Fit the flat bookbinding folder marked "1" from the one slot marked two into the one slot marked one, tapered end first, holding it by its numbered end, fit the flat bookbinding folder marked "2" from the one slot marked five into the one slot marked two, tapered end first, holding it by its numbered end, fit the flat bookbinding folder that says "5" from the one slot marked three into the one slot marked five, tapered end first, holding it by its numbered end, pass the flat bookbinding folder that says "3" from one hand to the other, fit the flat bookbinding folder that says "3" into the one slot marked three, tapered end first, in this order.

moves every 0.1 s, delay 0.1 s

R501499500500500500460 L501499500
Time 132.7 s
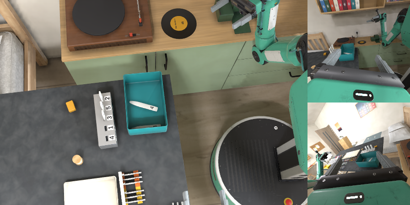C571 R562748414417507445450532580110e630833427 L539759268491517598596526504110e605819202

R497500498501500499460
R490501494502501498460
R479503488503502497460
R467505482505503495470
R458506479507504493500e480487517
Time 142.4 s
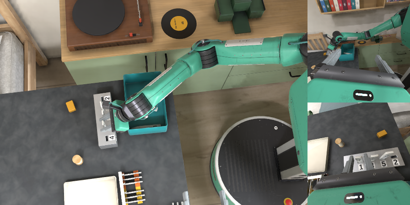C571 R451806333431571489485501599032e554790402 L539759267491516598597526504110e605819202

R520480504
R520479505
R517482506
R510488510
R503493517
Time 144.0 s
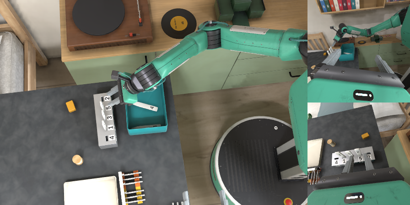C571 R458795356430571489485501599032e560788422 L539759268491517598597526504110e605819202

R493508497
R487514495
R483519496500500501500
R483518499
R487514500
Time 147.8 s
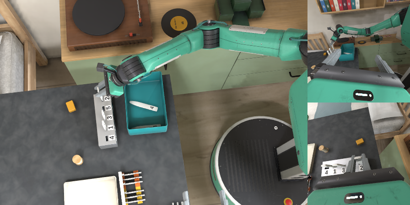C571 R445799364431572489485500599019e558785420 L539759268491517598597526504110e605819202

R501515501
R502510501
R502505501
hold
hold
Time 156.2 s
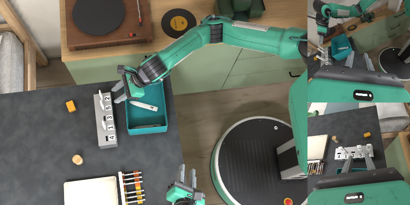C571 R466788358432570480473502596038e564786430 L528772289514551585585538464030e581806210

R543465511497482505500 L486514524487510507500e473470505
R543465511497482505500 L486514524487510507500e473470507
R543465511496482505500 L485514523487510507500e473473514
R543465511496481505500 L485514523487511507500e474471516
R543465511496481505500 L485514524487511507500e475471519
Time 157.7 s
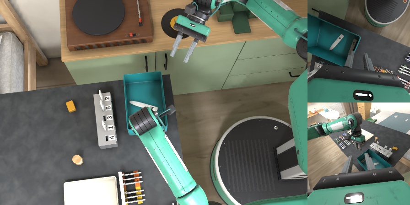C571 R521745372459550424412500548038e596775466 L501797329514598513529508405030e546762247

L484511522488510508500
L486509520489509507500
L489507515492507505500
L494504509495504504500
L498502503498502502500
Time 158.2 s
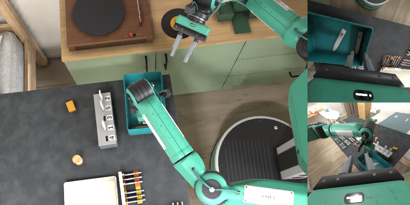C571 R521745372459550424412500548038e596775465 L493804341503599490511489401030e546755270

hold
hold
hold
hold
hold
R502499498 L502498499
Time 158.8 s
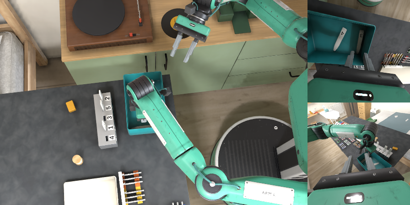C571 R521745372459550424412500548038e596775465 L492804342501599488509488401030e546754273

L503498498
hold
hold
hold
L501504499500500500486
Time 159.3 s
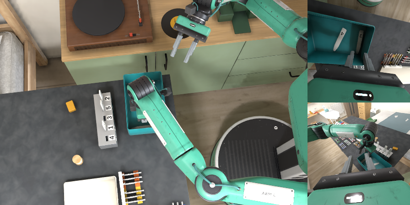C571 R522745372459550424412500548038e596775465 L492804341501599488509488401030e546754272

L501511498
L502522497
L502531496
L502536496
L502537496500501501500
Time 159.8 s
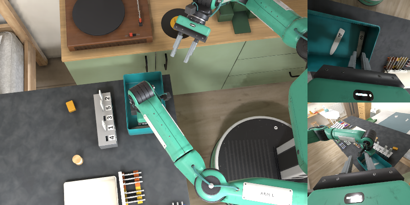C571 R522745372459550424412500548038e596775465 L492816340502599488509487401016e547759272

L502532497
L502526498
L502518499
L501511499
L501506499
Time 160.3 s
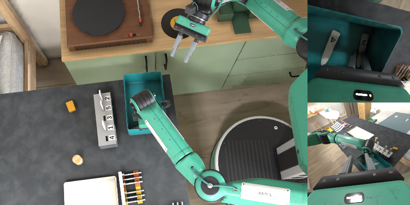C571 R522745372459550424412500548038e596775465 L493831340501599487508487401016e548767272

L501505498
hold
hold
L501505501
L501505504
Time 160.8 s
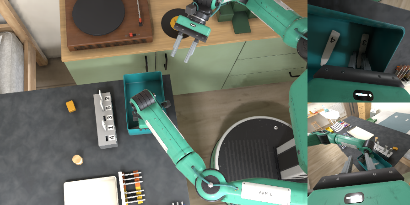C571 R522745372459550424412500548038e596775465 L493831340500599487508487401016e548767272

L500504510
L500504514
L500503516
L500503516
L500503512
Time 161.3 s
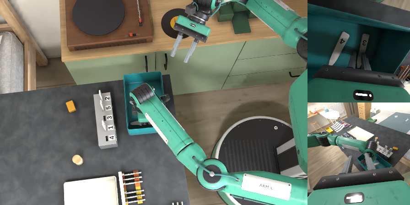C571 R522745372459550424412500548038e596775465 L492831347501599487508487401016e550766280

L501502507
L501500503501500500500
L501497500501500500515
L501493498504500500500
L502489496507500501500
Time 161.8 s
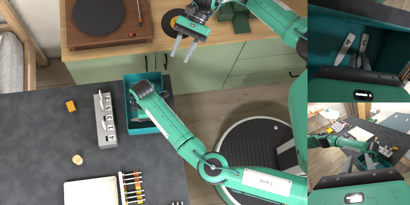C571 R521745372459550424412501548038e596775465 L492831350501599488508488401026e551766285

L502489494508500501500
L502492494508500501500e497507480
R501499499 L501495496
L501498499502500500500
hold
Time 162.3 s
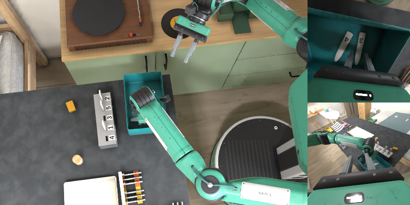C571 R522745372459550424412500548038e596775465 L492827348500600500508500400031e548767273

hold
L502502498
L503506497
L503509498
L502510499
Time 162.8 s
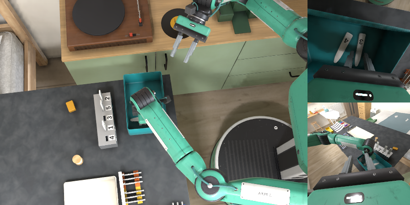C571 R522745372459550424412500548038e596775465 L493829348500600500508500400031e549768273

L501507499
L501504498
hold
hold
L501499500500500500478
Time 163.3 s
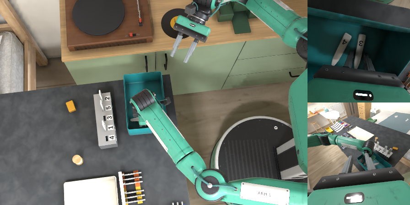C571 R522745372459550424412500548038e596775465 L493832347500600500508500400031e549770273

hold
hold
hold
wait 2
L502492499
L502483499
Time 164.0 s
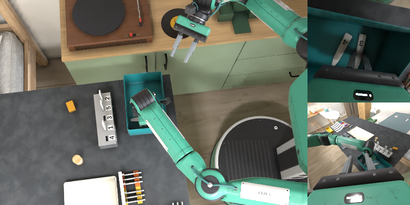C571 R522745372459550424412500548038e596775465 L493832348500600500508500400019e549770273

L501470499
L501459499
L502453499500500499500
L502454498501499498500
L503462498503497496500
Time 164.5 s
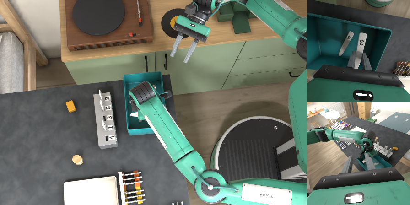C571 R522745372459550424412500548038e596775465 L493812348501600500509500400019e547761271

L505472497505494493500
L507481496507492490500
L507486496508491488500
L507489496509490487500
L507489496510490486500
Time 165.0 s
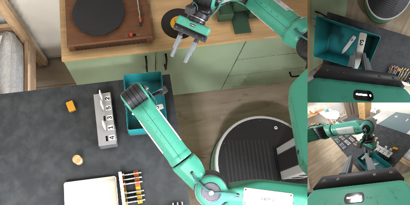C571 R522745372459550424412500548038e596775465 L495800346517598513523509403019e546757269

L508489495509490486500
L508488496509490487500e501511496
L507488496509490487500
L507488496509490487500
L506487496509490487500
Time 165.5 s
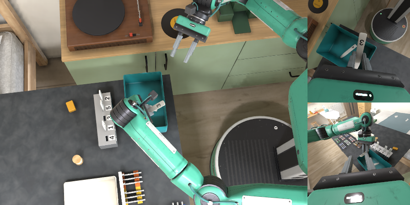C571 R522745372459550424412500548038e596775465 L498794344537587534545516412019e546762264

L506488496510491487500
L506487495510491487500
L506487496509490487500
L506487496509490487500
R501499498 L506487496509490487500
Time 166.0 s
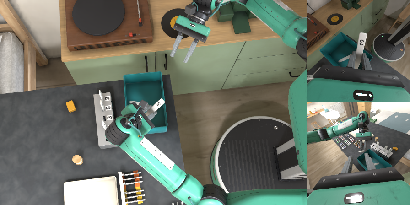C571 R522745372459550424412501548038e596775465 L501787342548568556565516425019e547769258

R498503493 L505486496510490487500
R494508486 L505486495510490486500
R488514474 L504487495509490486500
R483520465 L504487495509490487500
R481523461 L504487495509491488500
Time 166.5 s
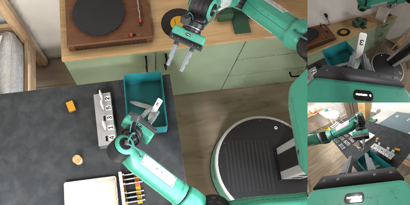C571 R517750364459550423412500547038e591777462 L503780340550544575581508442019e550779250

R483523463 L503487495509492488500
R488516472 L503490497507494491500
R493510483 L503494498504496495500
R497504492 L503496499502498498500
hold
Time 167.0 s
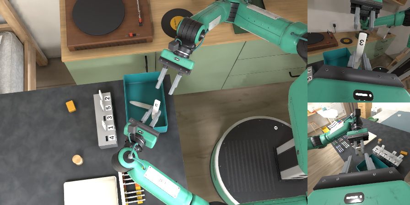C571 R509760349459550423412500547038e581784451 L504776339546526585588500453019e554787245

L501499499
L501499499500500500500
R501499498 L501499499
R499500494
R496502489501500499500
R492506484502500499500
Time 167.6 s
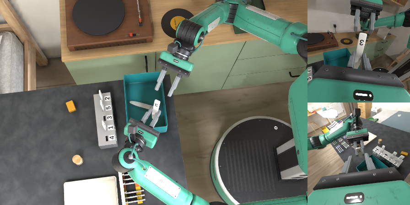C571 R508760347459550423412500547038e580785450 L504775339546526585588500453019e555788245

R490508480502499499500
R492508480
R493508484
R496506490
R499503494
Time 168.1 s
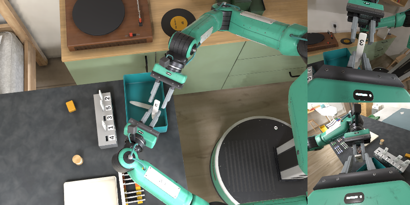C571 R503765338461552424411501546038e573786442 L504775339546526585588500453019e555788245

R500501497
hold
hold
R501499499500500500471
hold
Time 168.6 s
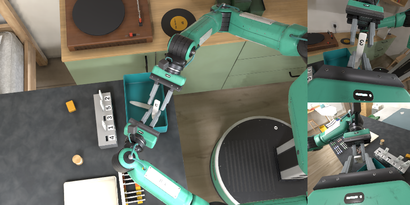C571 R503766337461552424411501546036e572787441 L504775339546526585588500453019e555788245

hold
hold
R502498499
hold
hold
R501499499500500500500 L501499499500500500523
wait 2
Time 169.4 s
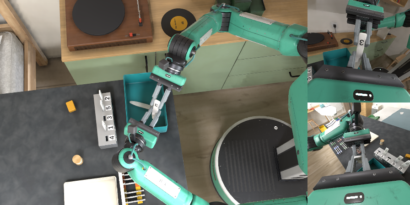C571 R503766337460552424412500547019e572787441 L504775339546526585588499453027e555788245

hold
L501499498
L499497493
R501499499500501500500 L495495486
R496500499501503499500 L491492475
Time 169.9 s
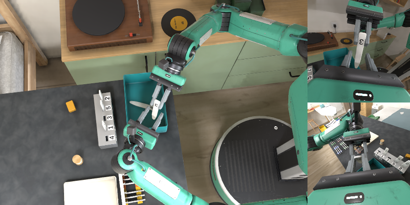C571 R503766337460552424412500547019e572787441 L503775337546526585588500453042e555787245

R489501500501505499500 L489490464
R478503501502510498500 L493491457
R468505502503515497500 L499493454
R464507503503518496500 L503493452
R463507503503519496500 L505495451
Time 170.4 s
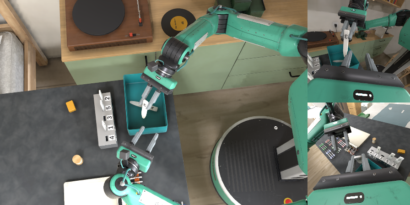C571 R491768339450556434422503562019e569785438 L498771316545526585588500453042e555784235

R462507504503519497500 L507495452
R462506504503518497500 L507495452
R462507504503518496500 L507495454
R463507505504519496500 L506495458
R464507505504519496500 L504496469
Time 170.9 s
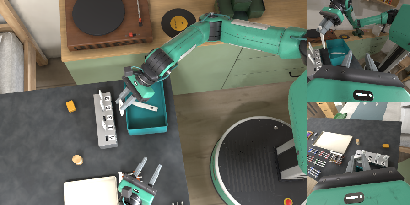C571 R469772341435563458448504585019e560782427 L501769289545526585588500453042e560784219

R465509505503518496500 L503497480e503491487
R470515504503516497500 L502498491e501491491
R477521503503514498500 L502499498500500501500
R484527502502512498500
R489530502501510498500e499511482
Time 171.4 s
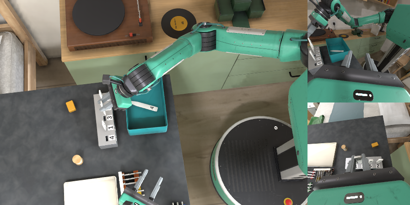C571 R452781343430569482476501597019e552779414 L501768282545526585588500453042e562781212

R494523501501507499500
R497514500501504499500
hold
R501501501500501500500
hold
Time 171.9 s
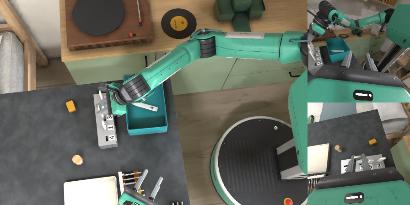C571 R449790344430571490485500599019e552782409 L501768282545526585588500453042e563781212

R501499500
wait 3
R501498501 L501499501
hold
L501499501
hold
hold
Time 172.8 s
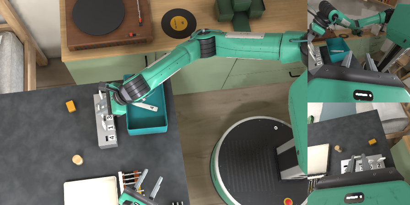C571 R449790344430571490486500599019e552782409 L501768282545526585588500453042e562781212

R501501501
R502504501
R502507501500499499500
R501509501
R501511501
R501512500
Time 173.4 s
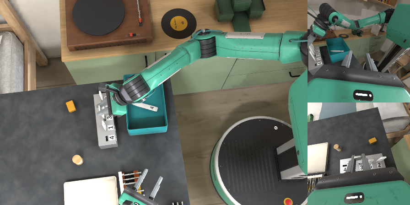C571 R449793344431572489485500599019e553783409 L501768282545526585588500453042e562781212

R501514500
R501516500
R501518500
R502518501
R501514501
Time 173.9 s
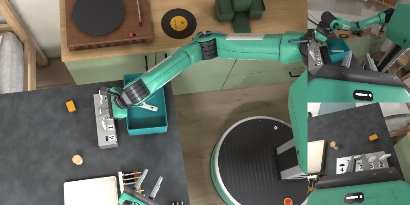C571 R449802344431572489484500599019e555787409 L501768282545526585588500453042e562781212

R501508501
R501504501
hold
hold
R500503501500501499513
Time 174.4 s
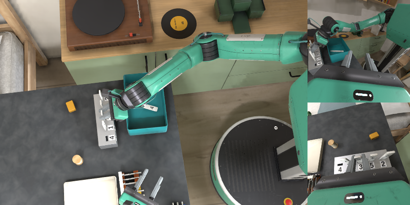C571 R449806344430571489484500599019e556789409 L502768282545526585588500453042e562781212

hold
R501502501
hold
R503497500
R507492501
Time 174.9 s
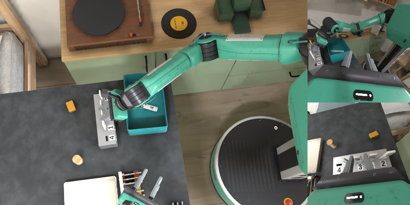C571 R449807344431572489485501599032e556789409 L501768282545526585588500453042e562781212

R512486503
R522476505
R531468506
R535464506501499500500
R533465505
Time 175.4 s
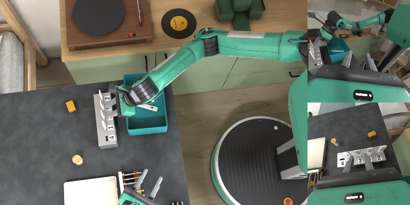C571 R458797346431571489485501599032e557788415 L501768282545526585588500453042e562781212

R525473504
R516483503
R508491502
hold
hold
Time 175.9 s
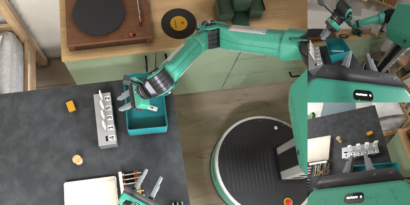C571 R470786347431572489485500599032e558785421 L501768282545526585588500453042e562781212

hold
hold
hold
hold
hold
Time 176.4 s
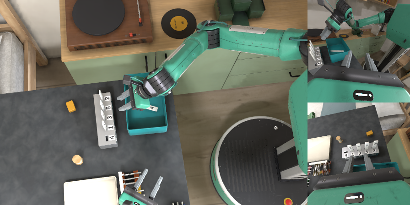C571 R470786347431572489485500599032e558785421 L501768282545526585588500453042e562781212

hold
hold
hold
hold
hold
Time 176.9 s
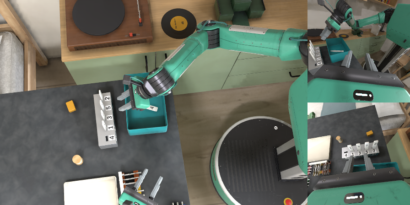C571 R470786347431572489485500599032e558785421 L501768282545526585588500453042e562781212

done
